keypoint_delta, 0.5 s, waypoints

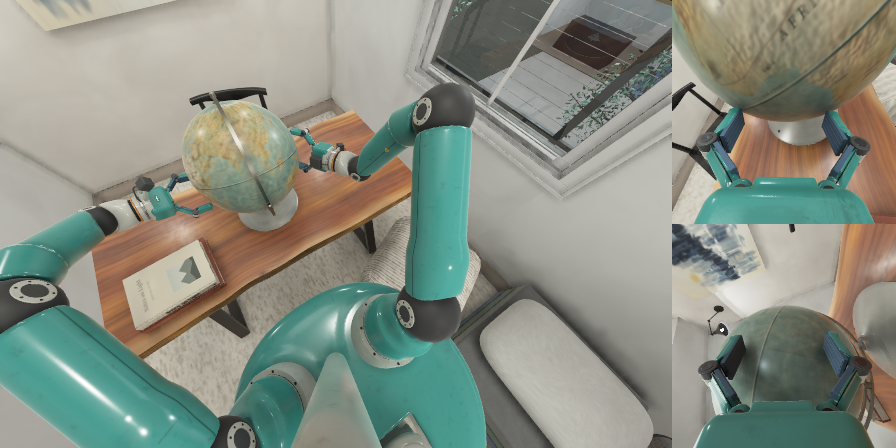R -134 530 531, -88 13 46, -4 94 -33, 96. L -382 537 374, 71 34 62, 56 25 -79, 96. Camera 1497, 0 90 44, 100 0 0

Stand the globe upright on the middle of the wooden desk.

R519499497498506496500497498 L489498489501500499502500500
